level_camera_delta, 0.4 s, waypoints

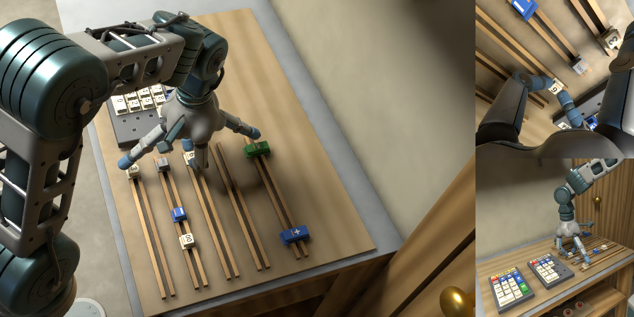R -3 821 584, 0 100 0, -34 0 94, 17, tips 0 -17 157, 124 0 138, 0 19 158, -124 0 138. Camera 865, 8 82 57, 100 -10 0

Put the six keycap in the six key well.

R500489501500500500483t500504498i493500506m500494497r506500506
